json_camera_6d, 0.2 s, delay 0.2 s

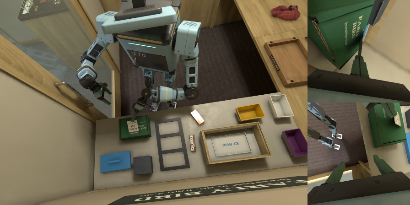R -324 -32 1165, 48 50 72, 8 79 -60, 86. L -146 122 1116, -45 89 10, -6 8 -100, 0. Base. Camera 1182, -13 -39 -91
{"right": {"position": [-0.324, -0.032, 1.165], "rotation": [0.875, -0.347, -0.337, 0.084, 0.794, -0.602], "gripper": 0.086}, "left": {"position": [-0.146, 0.122, 1.116], "rotation": [0.891, 0.454, -0.023, -0.064, 0.075, -0.995], "gripper": 0.000}, "base": [0.000, 0.000, 0.000]}

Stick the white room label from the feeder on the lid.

{"right": {"position": [-0.324, -0.032, 1.165], "rotation": [0.875, -0.347, -0.337, 0.084, 0.794, -0.602], "gripper": 0.086}, "left": {"position": [-0.145, 0.122, 1.136], "rotation": [0.891, 0.454, -0.024, -0.065, 0.075, -0.995], "gripper": 0.000}, "base": [0.000, 0.000, 0.000]}
